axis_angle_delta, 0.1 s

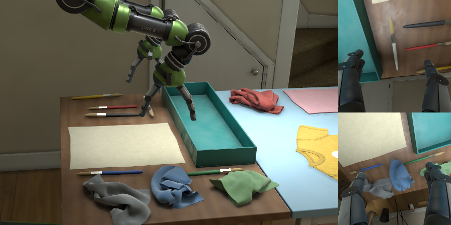R 569 -164 181, 0 -1 -100, 100 0 0, 126, tips 0 -75 146, 12 74 147, -12 74 147. L 486 291 118, 0 -1 -100, -100 0 0, 126, tips 0 75 145, 12 -74 147, -12 -74 147. Base. Camera 591 -1574 788, -1 92 -39, 100 3 4

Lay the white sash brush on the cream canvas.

right position: 0.3 -0.5 -0.3; rotation: 0.77 0.63 -0.09 0.4
left position: 0.3 -0.5 0.0; rotation: 0.82 0.57 -0.09 0.4
base: 2.4 -3.9 4.2
